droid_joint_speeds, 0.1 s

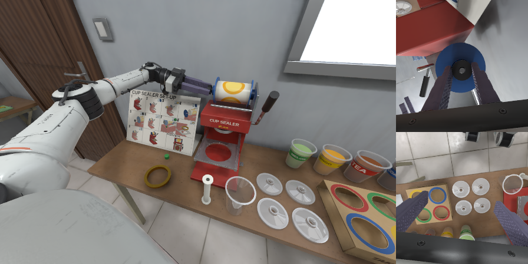R joints 155 26 -125 81 -36 101 -138, 404 -174 437, 0 0 -100, 0 100 0, 128. L joints 92 57 -90 47 -14 76 83, 633 335 327, 41 -88 -22, 90 37 21, 37. Torso joints 300. Base. Head 34 37. Camera 141 49 524, 66 45 -60, 56 -83 0

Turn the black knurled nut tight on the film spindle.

[0.00, -0.01, 0.00, 0.00, 0.00, 0.00, 0.00, 0.00, -0.17, -0.01, 0.36, -0.03, -0.24, 0.06, -1.86, 0.74, 0.000, 0.000, 0.000, 0.00, 0.00, 0.00]
